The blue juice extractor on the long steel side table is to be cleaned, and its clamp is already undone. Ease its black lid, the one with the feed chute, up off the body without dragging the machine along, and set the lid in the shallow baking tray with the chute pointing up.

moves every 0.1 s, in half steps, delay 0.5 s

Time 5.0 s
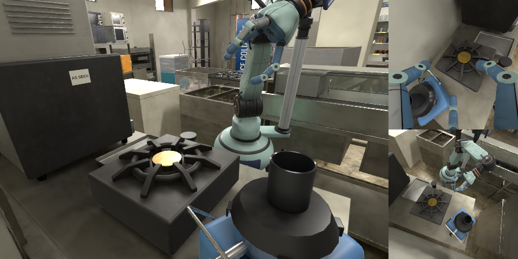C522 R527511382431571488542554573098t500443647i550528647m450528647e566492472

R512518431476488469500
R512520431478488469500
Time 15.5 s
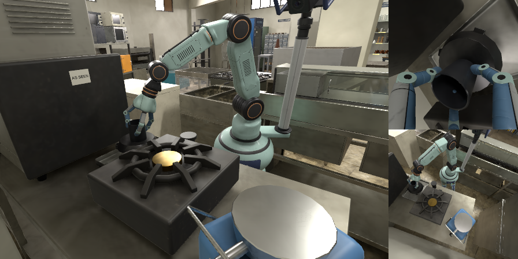C522 R437583461457590490589540478062t500467645i537524646m466522646e540489489

R500512500t499506498m535489485
R500508500t499506498
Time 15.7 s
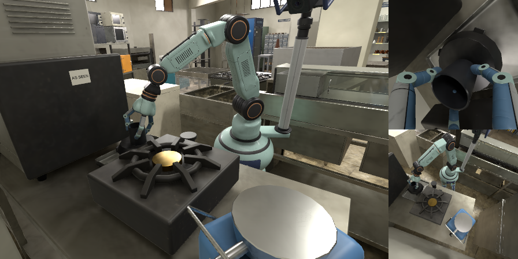C522 R437585461457590490589540478062t500467645i537524646m466522646e538490488

Rt499505499m533490487
Rt499506499m532491488
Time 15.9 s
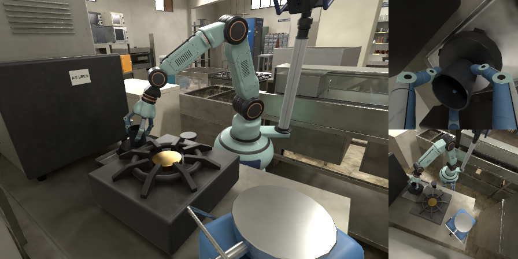C522 R437588461457590490589540478062t500467645i537524646m466522646e537490488

Rt499506498m533491487
Rt499506499i472491492m532488487
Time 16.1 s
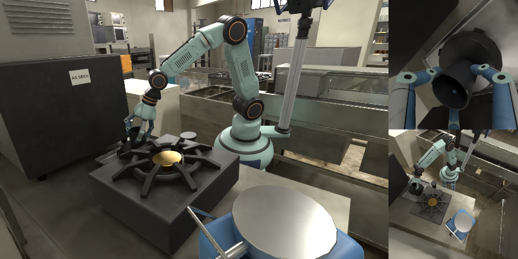C522 R437589461457590490589540478062t500467645i537524646m466522646e537490488

R500502500t499503499i487496497m516494496
R500500500t500499500i500501500m500500501
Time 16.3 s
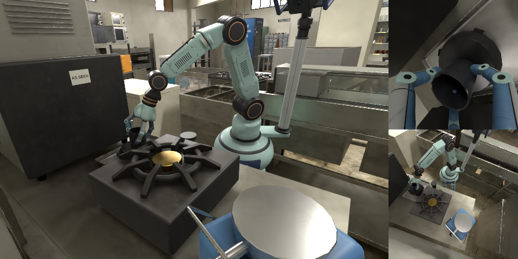C522 R437589461457590490589540478065t500465645i539523646m465522646e537490488

Rt500498500i502502500m498502500
R500498500t500496500i503503500m497503500
R500492500t500485501i509506500m491506500
R500482500t500477501i517509500m482509500
R500468500t500481501i512506500m486506500
R502454500i505501500
R508440501t500496500
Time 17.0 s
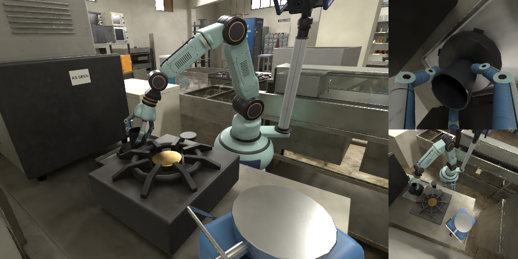C522 R437589461457590490589540478068t500464645i540525646m464523646e537490488

R514428504m499500500
R520422504
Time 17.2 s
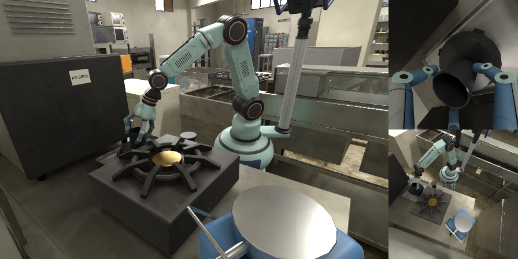C522 R437587461457590490589540478089t500450646i548529647m456527647e538490488

R524420505
R528424505
